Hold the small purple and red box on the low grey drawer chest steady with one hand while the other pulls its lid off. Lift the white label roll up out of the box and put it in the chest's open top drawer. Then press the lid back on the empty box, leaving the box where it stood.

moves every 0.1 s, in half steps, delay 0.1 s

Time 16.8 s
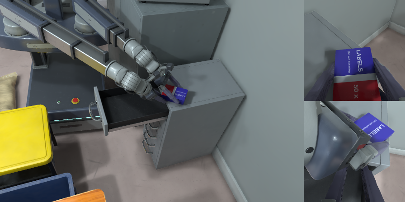C551 R534730441562573529542500409027e474685438 L553724441573563472465498406072e491685477

R500496500500500500497 L499476504473504500500
L501482511473504506500
L506490527482504505500
L512492538490502502500
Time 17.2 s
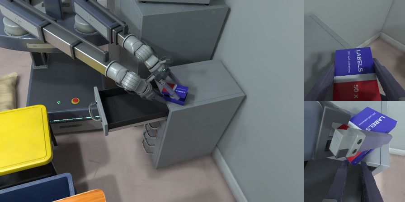C551 R534730441562573529542500409025e475685438 L553720442572556460463482409072e490685485

L512496540
L511496536499500501500
L507498522
hold
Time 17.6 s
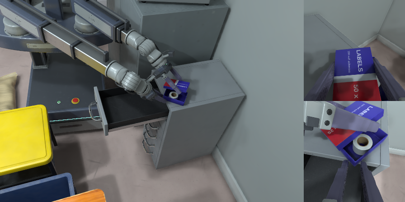C551 R534730441562573529542500409025e474685438 L555719449571555456463477410072e492685493

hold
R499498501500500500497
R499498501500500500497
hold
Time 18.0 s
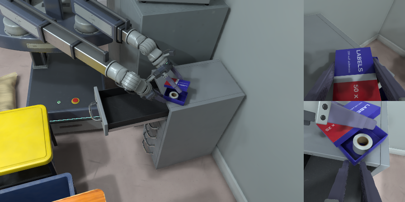C551 R534730441562573529542500409022e474685438 L556720450571555457463477410072e492685494

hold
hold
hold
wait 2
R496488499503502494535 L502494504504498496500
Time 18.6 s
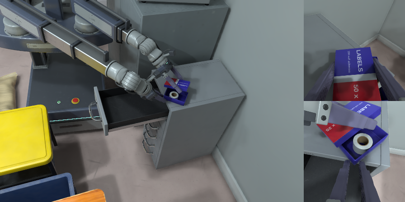C551 R534730441562573529542500409019e475685438 L556720450571555457463477410072e492685494

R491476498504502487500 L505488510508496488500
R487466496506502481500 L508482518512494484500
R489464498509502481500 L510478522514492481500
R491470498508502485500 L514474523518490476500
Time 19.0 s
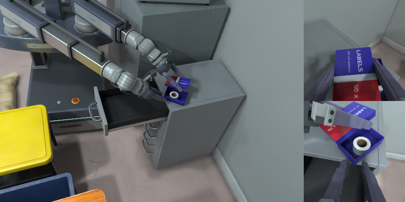C551 R532726441569566530541499409035e470685437 L557717453577552462464486408072e491685493

R496478499506498490500 L514470523520490475500
R503484500504490493500 L516466525520490475500
R511486502503482494500 L514462526520490475500
R520486505501474493500 L516458527521488473500
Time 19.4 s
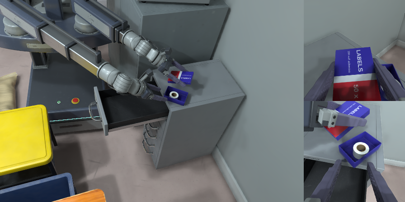C551 R532722441572560535544500410054e467685435 L560712458586543474469504405072e489685492

R524484506501470490500 L514454529522488472500
R526482507501468490500 L515448532522488472500
R525484509502466491500 L513446530522488472500
R525488509503466494500 L512446529521488473500
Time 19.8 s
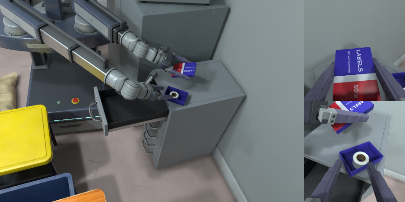C551 R537720442567555550561497421054e475685427 L563703464595529487480524405072e487685490

R526490510503466497500 L510446528520490475500
R525494509501470499500 L509446526518490473500
R523498507501472501500 L510444528520490475500
R520502507500474506500 L508446524518490476500
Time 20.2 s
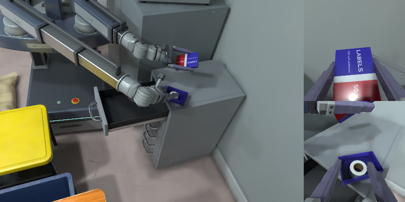C551 R543718443555553565578497437054e487685420 L566693469599513497492540408072e486685489

R520504507500474506500 L508450524516490479500
R514502505499480504500 L505460515512492484500
R507500504499488501500 L503472511508494488500
R501500501 L500482506
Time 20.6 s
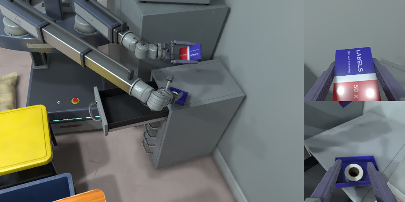C551 R547719445542555572587500450054e499685415 L568685473600500504504549413072e488685489

hold
hold
L499498499500500500500
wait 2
R497496500
L497496500
hold
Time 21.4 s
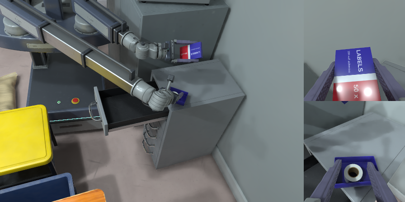C551 R547720445541555572587500451054e501685415 L568684474600498505505550413072e488685489

hold
R499498501500500500495
hold
R499500501499498501500
R499502501
R499502501497498500500
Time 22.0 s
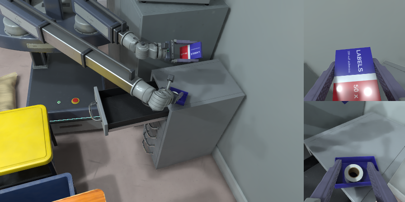C551 R547720445541556572587500451054e501685415 L568683474600498505505550413072e488685489

R499504501496498502500
R500508500495498503500
R501514501492500506500
R500518503489500506500
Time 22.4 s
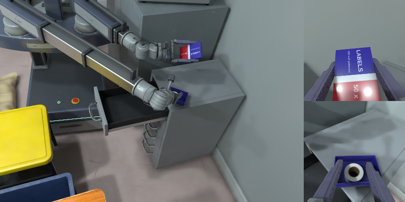C551 R547721445539558572588500452049e502685416 L568684474600498505505550413072e488685489

R499522504486500506500
R500518503489500506500
R499512501492500503500
R500506500
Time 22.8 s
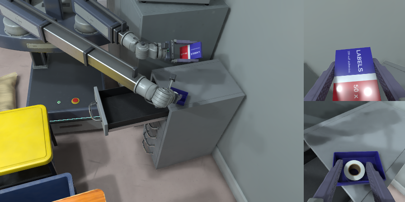C551 R547726446536565567588500452049e504685419 L568683474600498505505550413072e488685489

R499500501497500500500
R500498500
R499498499500500500496
hold
R497498500500500500496
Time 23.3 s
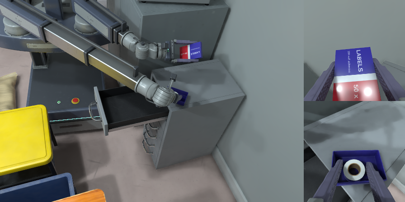C551 R547727446536567565588500452049e504685420 L568683474600498505505550413072e488685489

hold
hold
R500496500500500500496
hold
R499496499500500500496
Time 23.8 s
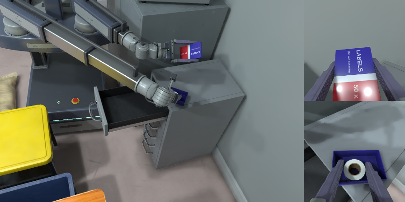C551 R547727446536567565588500452045e504685420 L568683474600498505505550413072e488685489

R497498500500500500496
hold
R499498501500500500496
hold
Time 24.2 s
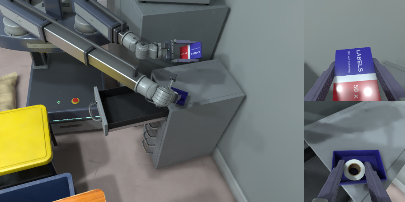C551 R547727446535567565588500452041e504685420 L568683474600498505505550413072e488685489

R500496500500500500505
hold
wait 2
R499486501505500497500
R499474501514502494500
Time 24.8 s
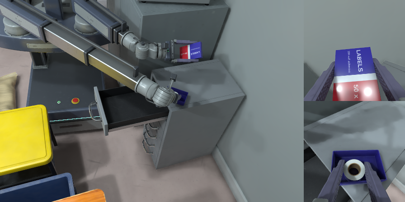C551 R547727446536566566588500452041e504685420 L568684474600498505505550413072e488685489

R499462501519502490500
R500458503521504489500
R500460503516506488500
R493466502513510488500
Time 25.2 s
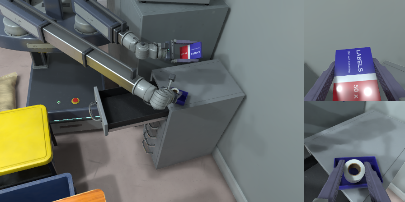C551 R547720446541556572587501451041e502685416 L568683474600498505505550413072e488685489

R478472504509514490500
R459476507506518490500
R443484510504522493500
R430494512501522499500
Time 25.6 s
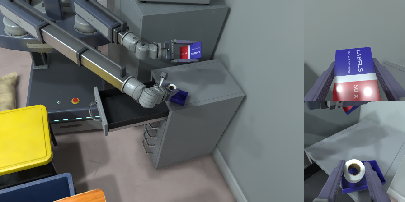C551 R542715447552548570581497442041e492685418 L568683474600498505505550413072e488685489

R416508513497526506500
R407520511492528509500
R406528512489530512500
R413530511488530513500
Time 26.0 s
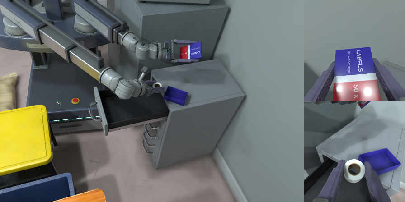C551 R525718450562552558569498428041e470685428 L568683474600498505505550413072e488685489

R423532509488526516500
R430532507490524518500
R448528504491518516500
R462522504494514513500
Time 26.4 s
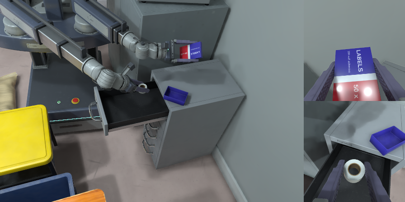C551 R510724451565563542555499416041e452685440 L568683474600498505505550413072e488685489

R480512501
hold
hold
hold
R500498500500500500500
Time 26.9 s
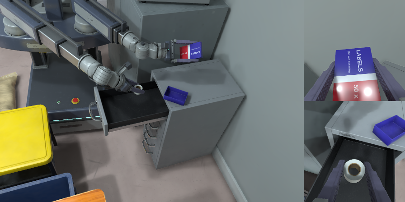C551 R507727452564567538551500414041e447685444 L568683474600498505505550413072e488685489

R500502500 L497500500
R499512501e500514500 L497512500e499514501
R497528500e500530500 L497528500e500530500
R497544500e501542501 L500544500e500542500
R499556499e504548501 L500554500e500548500
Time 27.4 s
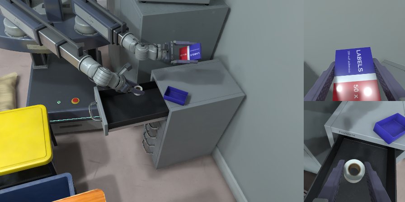C551 R507729452564567538551500414041e447687445 L567686474600498505505550413072e488687489

R500558500e506548503 L500556500e500548500
R500554500e504546501 L497552500e500546500
R499554499e503546500 L497552500e500546500
R499550499e500546500 L499548499e500546500
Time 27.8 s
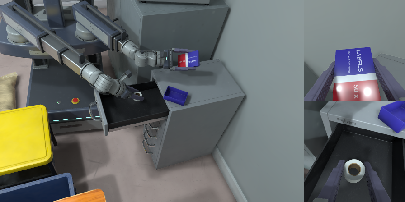C551 R507740452563568537551500414041e448698445 L568697474600499505505550413072e488698489

R499552499e500548500 L500550500e500548500
R499550501e500548500 L500548500e500548500
R499542501e497546497 L497540500e500546500
R500526500e497536497 L499524499e500536500
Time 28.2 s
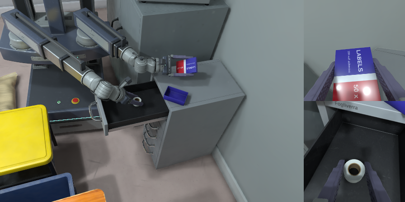C551 R507750452563568537551500414041e448707445 L568707474600499505505550413072e488707489

R499510499
hold
hold
L499498501
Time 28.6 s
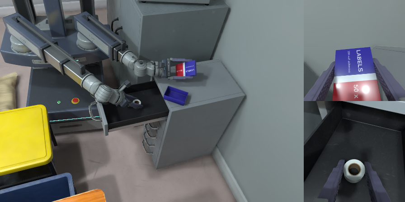C551 R507754452564567538551500414041e447712445 L568711474600497505505550413072e488712489

hold
R500498500500500500521
hold
hold
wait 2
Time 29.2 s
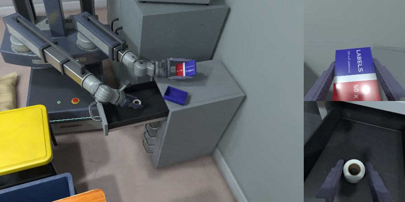C551 R507754452564567538551500414049e448712445 L568711474600498505505550413072e488712489

hold
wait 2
R497496500 L499494499
R497486500e499488499 L499486499e500488500
R500470500e500474500 L499470499e500474500
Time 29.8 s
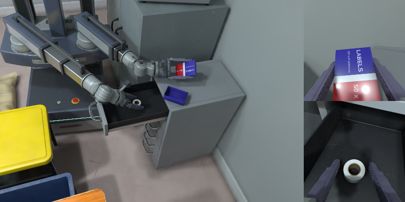C551 R507754452564567538551500414062e448712445 L568710474600497505505550413072e488712489

R500454500e501458499 L497454500e500458500
R500442500e497452497 L497442500e500452500
R499436499e494452497 L499436501e500452500
R500438500e496452496 L500438500e501452501
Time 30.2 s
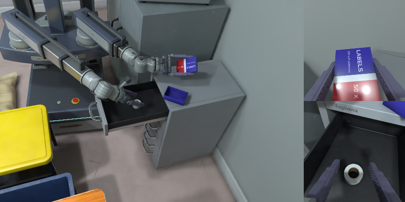C551 R507746452564567538551500414062e447705444 L567703474600497505505550413072e488705489

R499444501e499454499 L500444500e500454500
R499444501e500452500 L499444499e500452500
R499444499e499454499 L497446500e500454500
R499444499e500452497 L497446500e500452500
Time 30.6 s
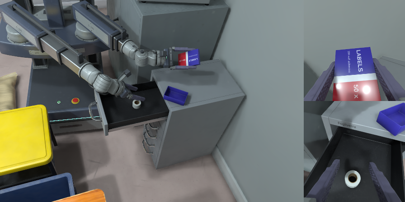C551 R507736452565566538551500414062e447695444 L568692474600496505506550413072e488695489

R500452500e503452500 L500452500e500452500
R499464501e506460503 L500464500e500460500
hold
hold
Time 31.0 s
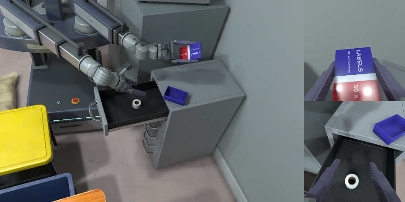C551 R507727452564567538551500414062e448685445 L568683474600497505505550413072e488685489

hold
hold
R500498500 L499500499
R506494500498496496500 L497508495497502503500
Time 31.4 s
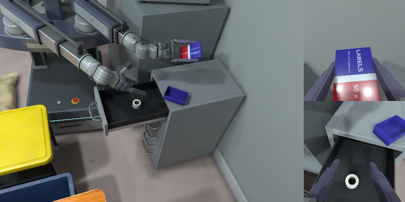C551 R507726452564567538551500414062e448684445 L568683474600498505505550413072e488684489

R511492502497492492500 L494518489492506509500
R516490503495490490500 L491530484488508513500
R519488503495490490500 L489538479486510519500
R516488503495492490500 L489544477483510522500
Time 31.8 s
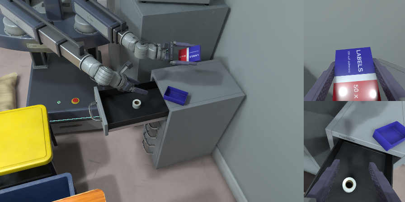C551 R509725452565565540555495417062e449685444 L567688471600505501499545411072e487685489

R511492502495494493500 L489546474483510522500
R504494501 L489546474482510524500
L488546471482512524500
L488546471480512525500
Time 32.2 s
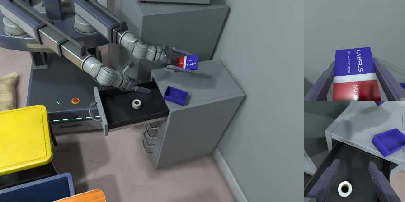C551 R511724453566563541558491419062e451685444 L565697466598520492486532406072e486685489

R500498500500500500500 L487546470479512527500
L484544470479512527500
L484540470479512527500
L484536473480512525500
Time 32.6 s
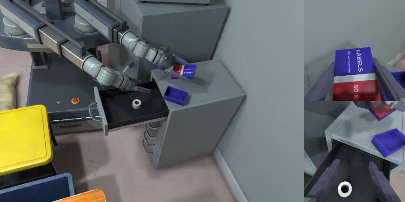C551 R512724453566563541558491419062e451685444 L562707460592535480474514405072e487685490

L486532474480512525500
L484530475482512524500
L486526474482510524500
L487522475483510522500
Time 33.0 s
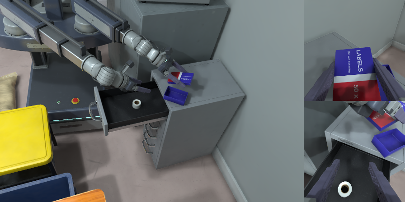C551 R512724453566563541558491419062e451685444 L559713455583546467465496406072e489685492

L489516479484508518500
L489510485489506512500
L492506491495504509500
hold
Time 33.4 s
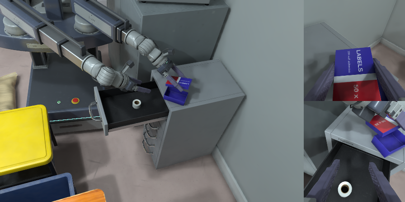C551 R512724453566563540558491419062e451685444 L557717451575551459462483409072e491685493

L499498499499500501500
hold
hold
hold
L499506499502502504500
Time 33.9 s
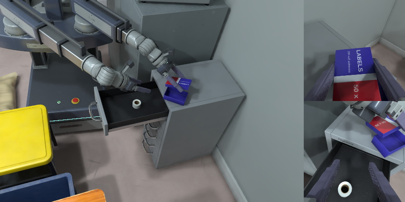C551 R512724453566563541558491419062e451685444 L557717451575552458462482409072e492685493

L497514495502502510500
L497520492502502513500
L497518489503502511500
L493512483506500508500
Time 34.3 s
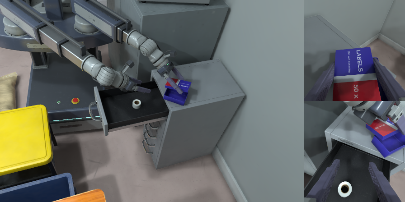C551 R512724453566563540558491419062e451685444 L557720449571557458462480410072e493685493

L492506476506500503500
L488502468507498498500
L487500467508500497500
L489502477508500500500
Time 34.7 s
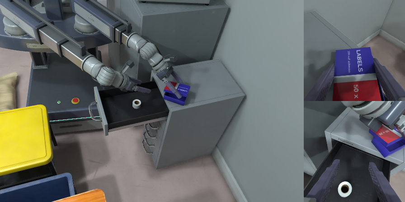C551 R512724453566563540558491419062e451685444 L555722444570559461463484409072e494685487

L494504489506500503500
L498506496504500504500
L500504497
L503502494501500501500
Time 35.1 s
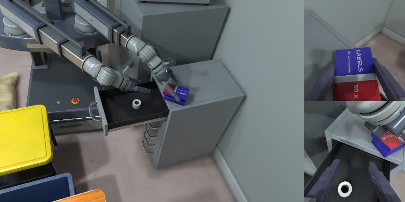C551 R512724453566563541558491419062e451685444 L554723442570562463463487408072e493685483

L505498491
L505498491504500498500
L503500494507500498500
L500502497513498498500
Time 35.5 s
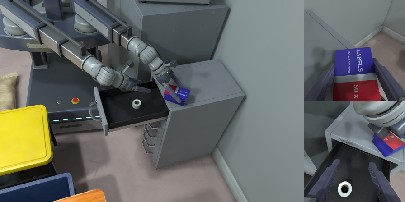C551 R512724453566563540558491419062e451685444 L555724440570562464463489408072e495685481

L500502500517498496500
L500502500515498498500
L500502500511498499500
L499504501506500503500
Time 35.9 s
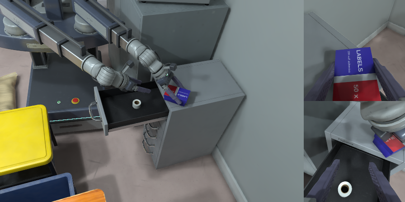C551 R512724453566563541558491419062e451685444 L556725440571564471464499407072e494685477

L499506501502500504500
L499506501500500506500
L497506500503500505500
L499506501503500505500
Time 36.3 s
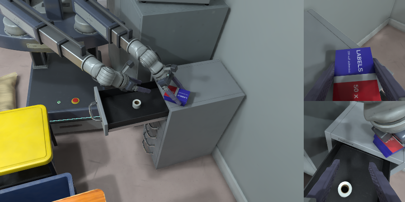C551 R512724453566563541558491419062e451685444 L556726440569567473464500407072e495685476

L497506500
L500502500500500503500
hold
L500498500
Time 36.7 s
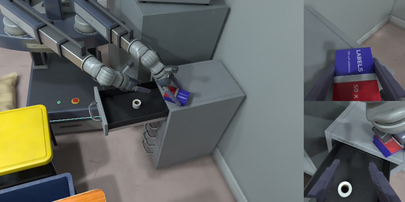C551 R512724453566563540558491419062e451685444 L555728441568569474464500407072e496685476

hold
L500498500500500500500
L500500500
L499502501502500504500
L497506500
R499498499 L497508500502500507500
L497510500
